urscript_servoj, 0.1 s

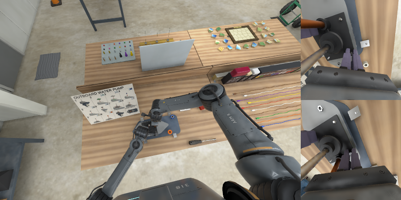R joints 64 15 -120 82 -49 -17 -97, 359 -71 82, -3 4 -100, 96 -27 -4, 9. L joints -9 6 -42 93 11 -80 94, 284 21 80, 3 -3 -100, -89 45 -4, 9. Torso joints 660. Base. Head -12 69. Camera 215 -11 967, 35 -7 -93, -20 -98 0
servoj([1.1238, 0.2537, -2.0971, 1.4334, -0.8570, -0.3015, -1.6983]) # right
rq_move(230) # right
servoj([-0.1585, 0.0962, -0.7385, 1.6311, 0.1954, -1.4025, 1.6489]) # left
rq_move(230) # left
set_torso([0.660])
set_base([0.000, 0.000, 0.0000])
set_head([-0.2020, 1.1999])

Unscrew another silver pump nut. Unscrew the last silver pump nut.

servoj([1.1807, 0.2246, -2.1887, 1.4488, -0.8013, -0.2520, -1.9991]) # right
rq_move(189) # right
servoj([-0.1720, 0.0766, -0.7370, 1.6327, 0.3088, -1.3990, 1.8895]) # left
rq_move(189) # left
set_torso([0.659])
set_base([0.000, 0.000, -0.0002])
